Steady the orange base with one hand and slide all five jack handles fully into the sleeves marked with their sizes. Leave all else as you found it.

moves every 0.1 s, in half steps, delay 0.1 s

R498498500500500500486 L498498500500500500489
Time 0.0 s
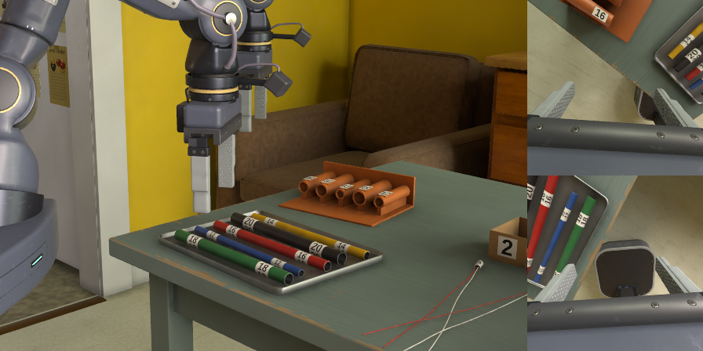C514 R487577524500600500480500402110e427483487 L496575631500600500480500402110e429481612

R498504510503498496500
R500512529507492493473 L498498498500500500478
R503522556511486486500
R506530579515482479464 L496498497500500500488
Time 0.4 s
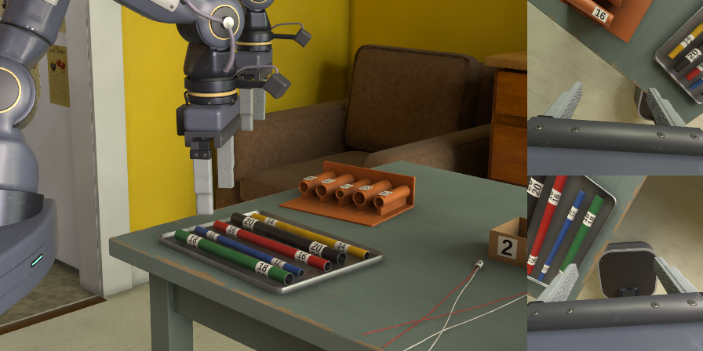C514 R487579528503600503484504401098e427483488 L496575631500600500480500402088e429481612

R510538600517480469500 L496498499
R513542615519478459479 L498498500500500500489
R519544628516474452500 L503486496502502500500
R525542628512468451486 L508470491502504500489
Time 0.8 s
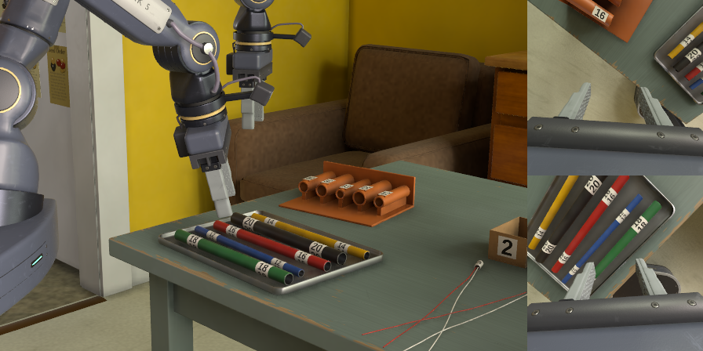C514 R490588550525595517502517401055e428485496 L496575631499600500480500402066e429481612

R533538625508464453500 L526458475505510505500
R542534625503458454486 L546454454510518510490
R550528623502456462500 L563466431515526517500
R553524621502456470485 L569480412518532522489
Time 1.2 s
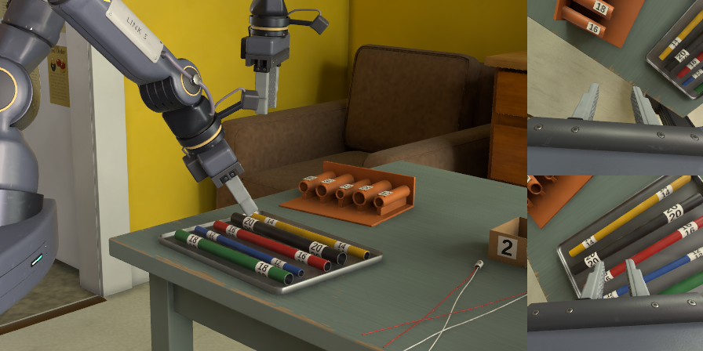C514 R497596576547583531534515407028e427492517 L504567624495600505471504404044e432481610

R553520619501456476500 L564492397519536524500
R546520624500458482486 L552496386519536526489
R540516625499462485500 L537502379516536530500
R530512612498470489500 L523510380514534529500
